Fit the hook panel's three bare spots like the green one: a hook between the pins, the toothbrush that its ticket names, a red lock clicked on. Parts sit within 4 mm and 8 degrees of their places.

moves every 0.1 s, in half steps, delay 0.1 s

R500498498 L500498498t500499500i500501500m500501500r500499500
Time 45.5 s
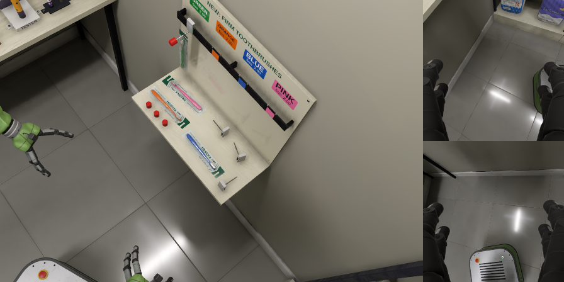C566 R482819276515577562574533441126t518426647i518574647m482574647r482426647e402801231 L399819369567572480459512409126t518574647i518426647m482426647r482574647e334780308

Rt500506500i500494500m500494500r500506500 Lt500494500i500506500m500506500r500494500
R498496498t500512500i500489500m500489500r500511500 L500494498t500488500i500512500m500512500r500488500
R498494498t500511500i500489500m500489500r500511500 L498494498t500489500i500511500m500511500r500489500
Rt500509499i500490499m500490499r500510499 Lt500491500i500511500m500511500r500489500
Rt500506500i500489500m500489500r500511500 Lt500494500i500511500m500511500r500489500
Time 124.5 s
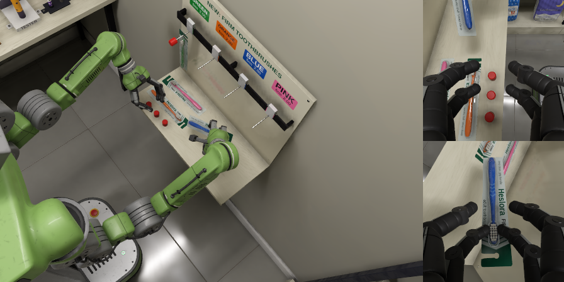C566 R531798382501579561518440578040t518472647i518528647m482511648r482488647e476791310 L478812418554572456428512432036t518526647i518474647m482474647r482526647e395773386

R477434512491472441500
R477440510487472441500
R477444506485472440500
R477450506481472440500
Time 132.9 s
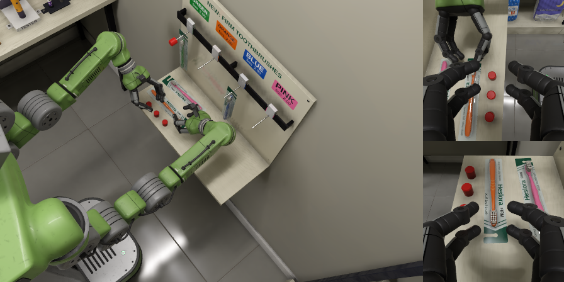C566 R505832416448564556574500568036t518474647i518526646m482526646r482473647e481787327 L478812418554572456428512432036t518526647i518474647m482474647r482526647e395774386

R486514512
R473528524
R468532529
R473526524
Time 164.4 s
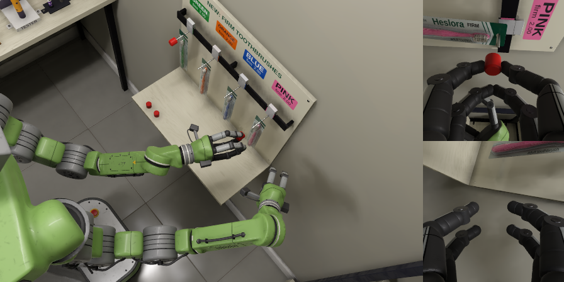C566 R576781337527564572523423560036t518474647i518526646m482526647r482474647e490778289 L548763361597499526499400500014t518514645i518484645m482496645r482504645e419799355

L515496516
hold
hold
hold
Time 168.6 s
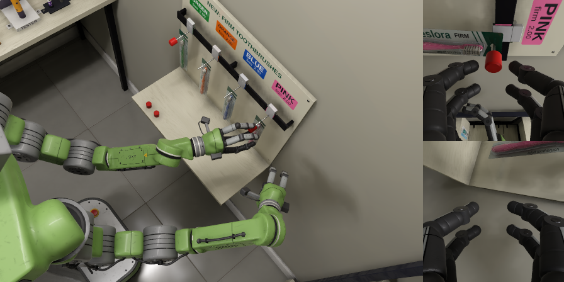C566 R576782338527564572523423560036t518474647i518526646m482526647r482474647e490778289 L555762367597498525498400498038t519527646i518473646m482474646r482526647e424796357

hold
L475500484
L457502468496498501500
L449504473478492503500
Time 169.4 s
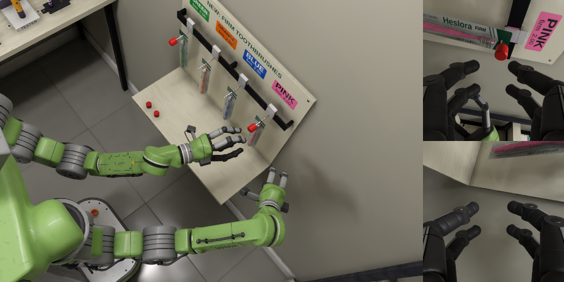C566 R575781337527564572523423560036t518474647i518526646m482526647r482474647e490778289 L545764363594508532501402522036t519526646i518474647m482474646r482526647e420798354

L462522554438470505500
L458524559440468503500
L456526557442468503500
L454528560443466501500
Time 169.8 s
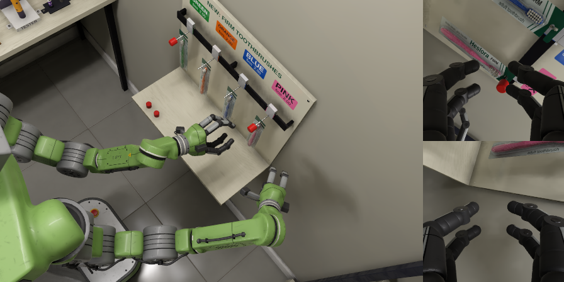C566 R576781338527564572523423560036t518474647i518526646m482526647r482474647e490778289 L537770374586527543495421561036t519526646i518474647m482474646r482526647e420796356

L455528562443464501500
L453532564446462502500
L453532562446462502500
L450534560447460500500
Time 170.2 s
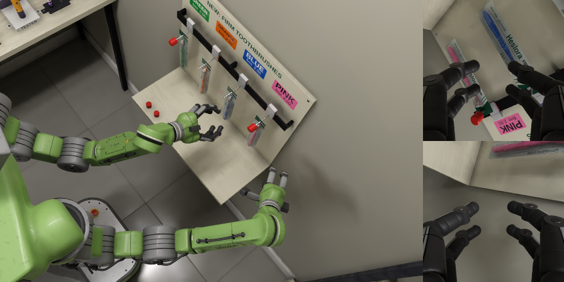C566 R575781338527564572523423560036t518474647i518526646m482526647r482474647e490778289 L529776385576544548479446582036t519526646i518474647m482474646r482526647e420795360

L449534560449458500500
L447536561451456499500
L446536559453456499500
L444538557454454501500
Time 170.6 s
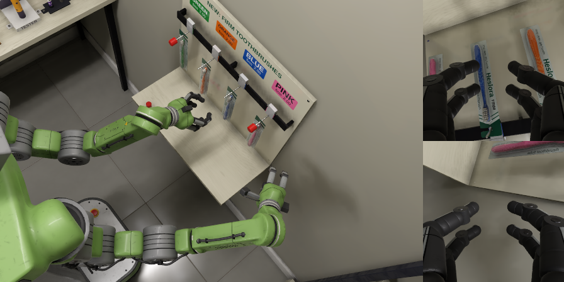C566 R575781338527564572523423560036t518474647i518526646m482526647r482474647e490778289 L519784398562562548455478587036t519526646i518474647m482474646r482526647e419793365

L444540557456454501500
L442540555456452501500
L441540553458452502500
L441540551460450502500
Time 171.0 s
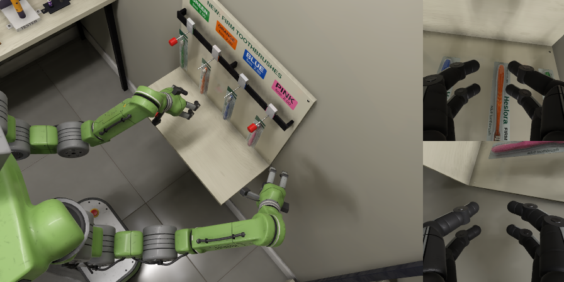C566 R575781338527564572523423560036t518474647i518526646m482526647r482474647e490778289 L506794410546578542426507567036t519526646i518474647m482474646r482526647e417791371

L439542552462450502500
L439544550462448504500
L439544548464446505500
L438546546466446505500
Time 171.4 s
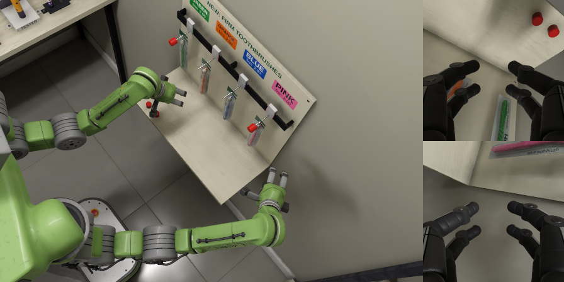C566 R575781338527564572523423560036t518474647i518526646m482526647r482474647e490778289 L494803421531589532408520534036t519526646i518474647m482474646r482526647e413788377

L438548546468444505500
L440550544469444507500
L441550539469444509500
L445552535473442510500
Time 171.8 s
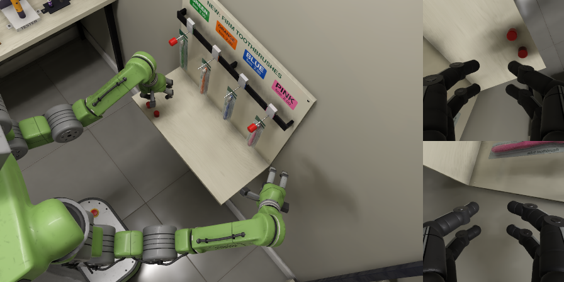C566 R575781338527564572523423560036t518474647i518526646m482526647r482474647e490778289 L481813430517597520402519491036t519526646i518474647m482474646r482526647e410785382

L450552530475444510500
L459548522479450509500
L470540515483456509500
L485532506489466508500
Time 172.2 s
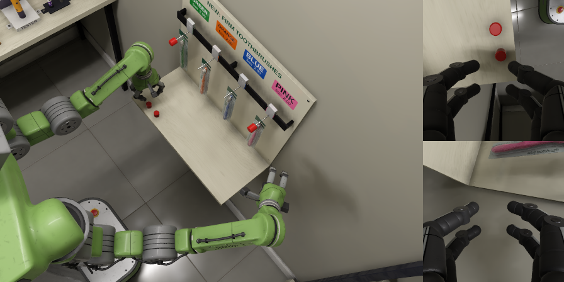C566 R575781338527564572523423560036t518474647i518526646m482526647r482474647e490778289 L471824435505600506413507452036t519526646i518474647m482474646r482526647e408783387

L492526501493478505500
L498516498496490503500
L498506498
hold
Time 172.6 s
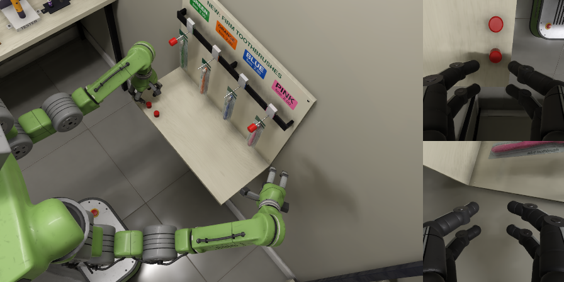C566 R575781338527564572523423560036t518474647i518526646m482526647r482474647e490778289 L469830436500600500423500437036t519526646i518474647m482474646r482526647e409782389

hold
L494522499
L492546499500498500500
L492554499
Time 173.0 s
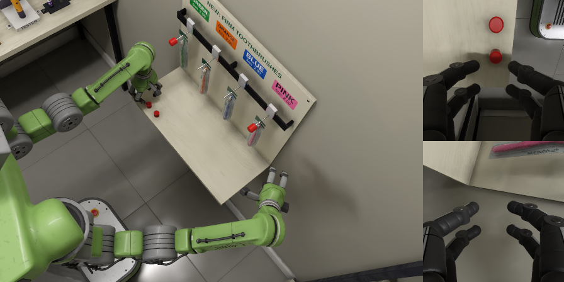C566 R575781338527564572523423560036t518474647i518526646m482526647r482474647e490778289 L469831436500600500423500437036t519526646i518474647m482474646r482526647e409783389

L496544499
L498526498
hold
hold
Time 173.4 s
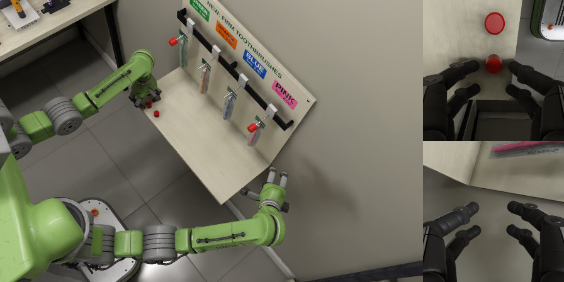C566 R575781338527564572523423560036t518474647i518526646m482526647r482474647e490778289 L469841436500600500423500436036t519526646i518474647m482474646r482526647e408787388

L496498501
Lt500498500i500503500m500502500r500497500
L496502501t500496500i500505500m500505500r500495500
L498506500i500505500r500495500
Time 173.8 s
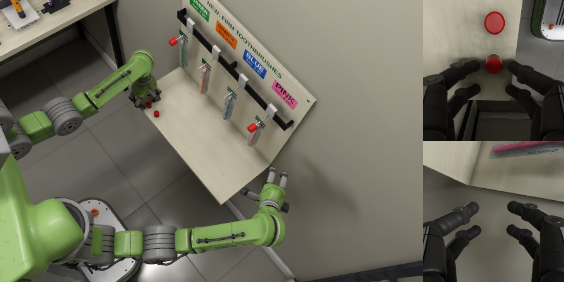C566 R575781338527564572523423560036t518474647i518526646m482526647r482474647e490778289 L469841436500600500423500436034t519525646i518475647m482475646r482525647e408787388

Lt500496500i500505500m500505500r500495500
Lt500496500i500505500m500505500r500495500
Lt500496500i500505500m500504500r500495500
Lt500496500i500505500m500505500r500495500
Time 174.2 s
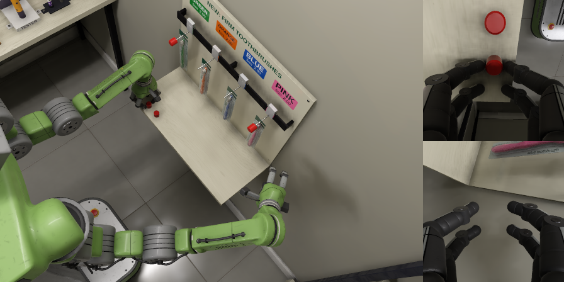C566 R575781338527564572523423560036t518474647i518526646m482526647r482474647e490778289 L469842436500600500423500436024t519520646i518481647m482480646r482519647e408787388

Lt500496500i500505500m500505500r500495500
Lt500501500i500500499m500505500r500495500
Li500500499m500505500r500495500
Lm500505500r500495500
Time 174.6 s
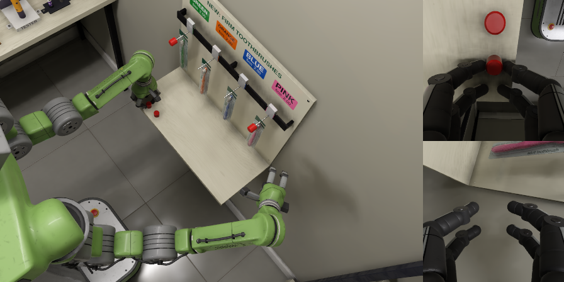C566 R575781338527564572523423560036t518474647i518526646m482526647r482474647e490778289 L469841436500600500423500436020t519519647i518483647m482486646r482513647e408787388

Lm500505500r500495500
Lm500505500r500495500
Lm500505500r500495500
Lm500501500r500499499
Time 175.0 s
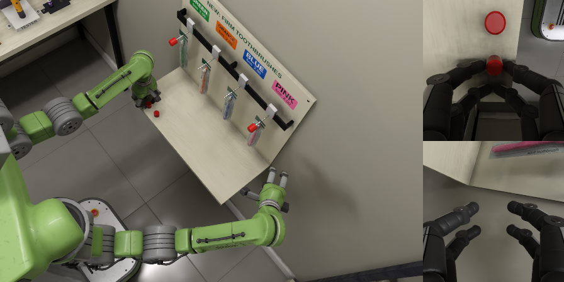C566 R575781338527564572523423560036t518474647i518526646m482526647r482474647e490778289 L469842436500600500423500436021t519519646i518483646m482492647r482507647e408787388

Lt500485494i500521491m500520489r500479488
Lt500471486i500539477m500538473r500462472
Lt500463477i500548463m500546458r500454458
Li500547464m500545459
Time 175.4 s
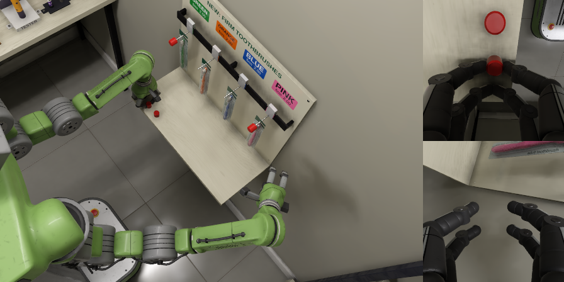C566 R575781338527564572523423560036t518474647i518526646m482526647r482474647e490778289 L469842436500600500423500436015t519516646i518486645m482495645r482504645e408787388

Lr500455459
L496494501m500545460
L498476500502498498500t500466479
L502456498505494493500
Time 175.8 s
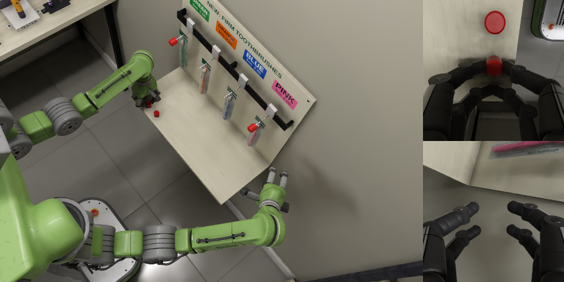C566 R575781338527564572523423560036t518474647i518526646m482526647r482474647e490778289 L468841436500600500423500436014t519515645i518485645m482495645r482504645e408787388

L513442490513486482500
L525436480520476471500
L539432466523470462500
L548428456524468456500
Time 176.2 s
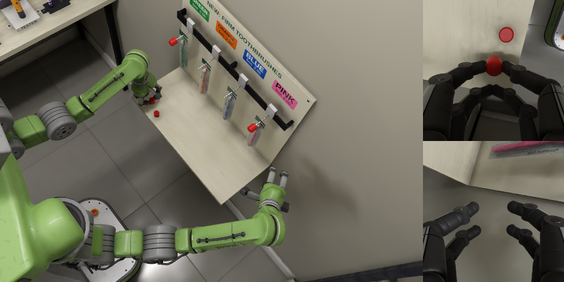C566 R575781338527564572523423560036t518474647i518526646m482526647r482474647e490778289 L473829434514598511433518428014t519516645i518485645m482495645r482504645e404787384

L555428447521468454500
L556428445517470455500
L560428444515472453500
L560428442515474453500
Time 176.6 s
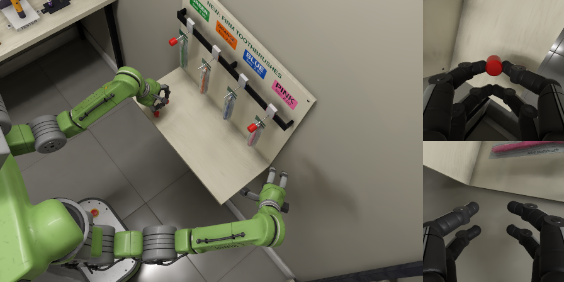C566 R575781337527564572523423560036t518474647i518526646m482526647r482474647e490778289 L485814424539587531460546421014t519516645i518485645m482495645r482504645e398790374

L558428441513476452500
L558428441511478450500
Re502498500 L556428443509480450500e505520477
L556428443509482450500
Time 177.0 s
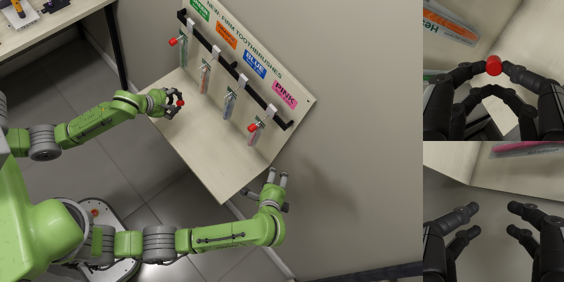C566 R575781338527564572523423560036t518474647i518526646m482526647r482474647e490778289 L499799412559566546493561421014t519516645i518485645m482495645r482504645e395793367

L556428443508484448500
L556428445506486448500
L553432447506488446500
L551432452504490447500
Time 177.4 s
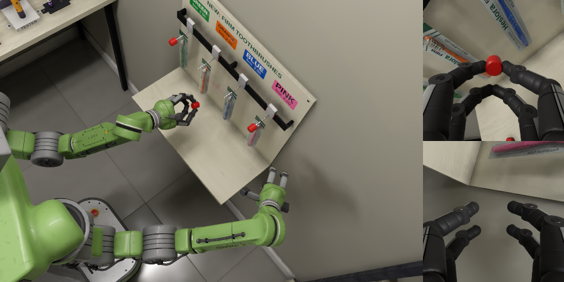C566 R575781338527564572523423560036t518474647i518526646m482526647r482474647e490778289 L510785402571544556521563425014t519516645i518485645m482495645r482504645e398796363

L548438458504492447500
L548444468504494449500
L542458483505496453500
L534470497504498461500
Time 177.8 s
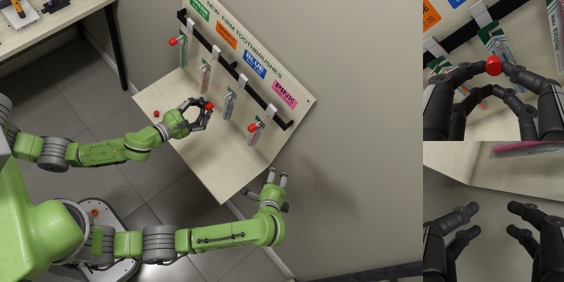C566 R575781337527564572523423560036t518474647i518526646m482526647r482474647e490778289 L522770393578511562549550429014t519516645i518485645m482495645r482504645e404799360

L528484510502500473500
L523490517502502486500
L512496514
L501498508500500498500
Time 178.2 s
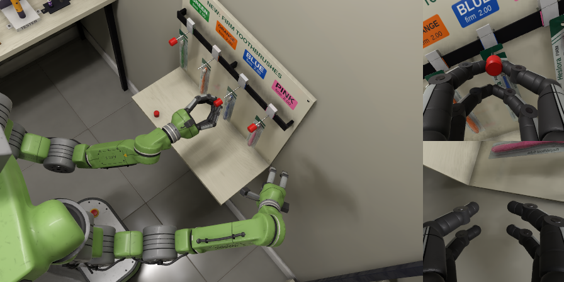C566 R575781338527564572523423560036t518474647i518526646m482526647r482474647e490778289 L528767394579498562557542430014t519516645i518485645m482495645r482504645e408800360

hold
hold
L500498502500498500500
L503498506
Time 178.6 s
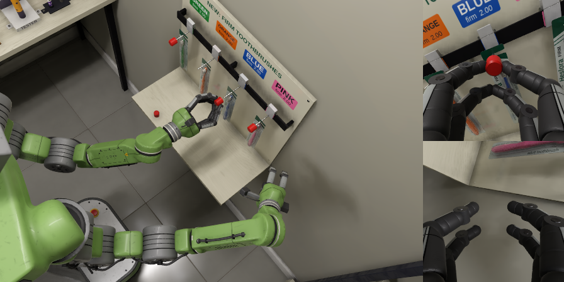C566 R575781337527564572523423560036t518474647i518526646m482526647r482474647e490778289 L529767395578497562557542430014t519516645i518485645m482495645r482504645e409800360

L507498509500498500500
L510500513
L510498513
L508496511
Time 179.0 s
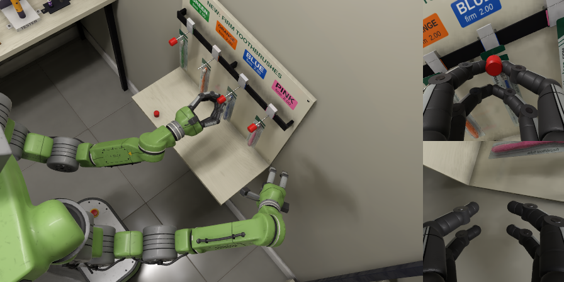C566 R575781338527564572523423560036t518474647i518526646m482526647r482474647e490778289 L531767397578497563558542430014t519516645i518485645m482495645r482504645e411799360

L503498506
hold
hold
hold
Re498494500 L505496507e507484503
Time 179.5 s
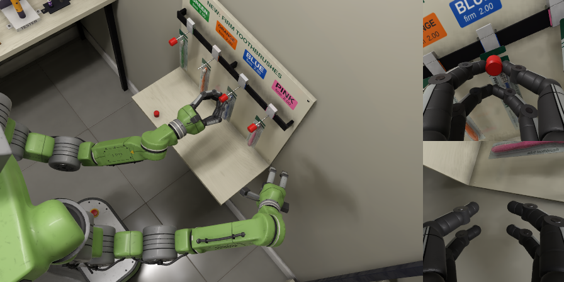C566 R575781338527564572523423560036t518474647i518526646m482526647r482474647e490778289 L532766398578497563558542430014t519516645i518485645m482495645r482504645e412799361

L512496514
L515496516
L519502519
L517500520
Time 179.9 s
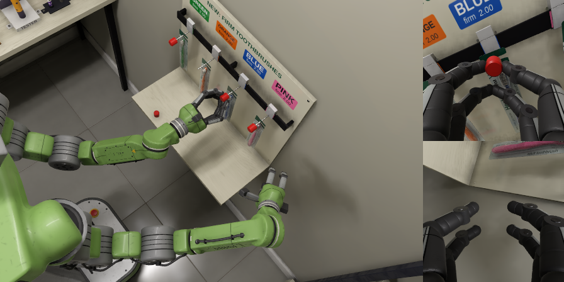C566 R575781337528564572522423560036t518474647i518526646m482526647r482474647e490777289 L534766399578496563558542430014t519515645i518485645m482495645r482504645e413796361

hold
hold
hold
L501502508
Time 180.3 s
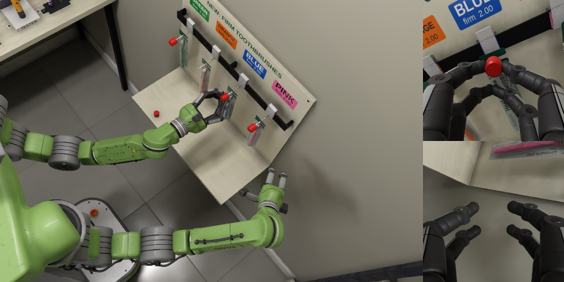C566 R575781337528564572522423560036t518474647i518526646m482526647r482474647e490777289 L534766399578496562558542430014t519515644i518485645m482495645r482504645e413797361

L490502498
L489502496
L487500494
L487496492
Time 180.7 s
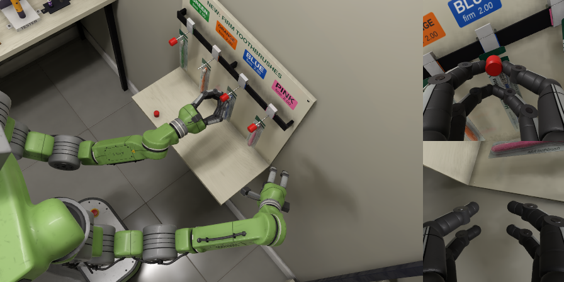C566 R576782338527564571523424560036t518474647i518526646m482526647r482474647e490777289 L533767399578497563558542430014t519515645i518485645m482495645r482504645e412797361

hold
hold
hold
L491500495500500500500t500483491i500533481m500531479r500470479
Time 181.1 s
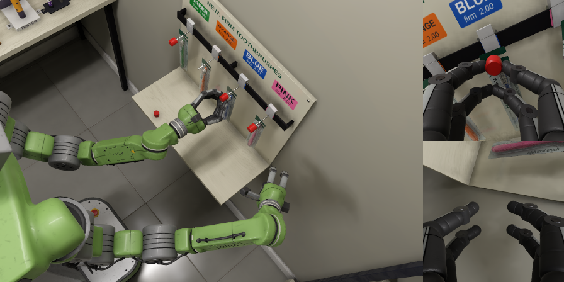C566 R576782338527564572523423560036t518474647i518526646m482526647r482474647e490777289 L533766398578497563558542430014t519515645i518485645m482495645r482504645e412797361

Lt500517500i500493499m500491500r500508500
Lt500521499i500491498m500489501r500511501
Lt500521498i500491498m500488501r500512501
Lt500504500i500487500m500485502r500514502
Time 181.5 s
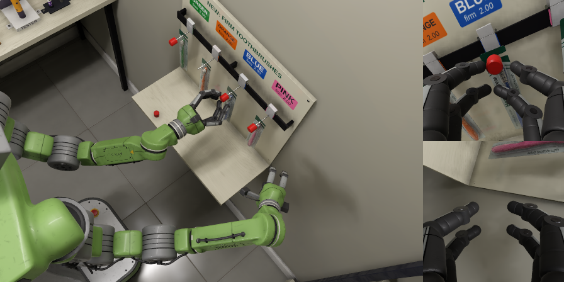C566 R575781338527564572523423560036t518474647i518526646m482526647r482474647e490777289 L532766398578498563558542430036t519532644i518480644m482488645r482511645e412797361

Lt500493502i500493502m500488501r500514501
Lt500490502i500497502
Lt499493502i500501502
Lr500502500
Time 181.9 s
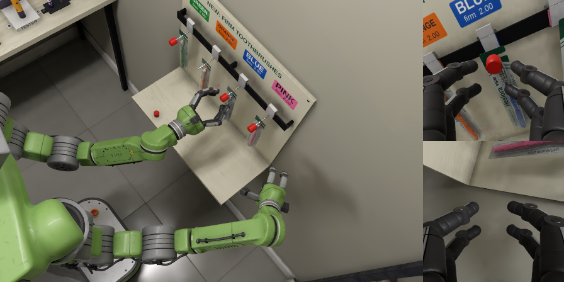C566 R576781338527564572523423560036t518474647i518526646m482526647r482474647e490777289 L532767398578498563558542430040t519528646i518472645m482475647r482525647e411797361

hold
hold
hold
L477500483
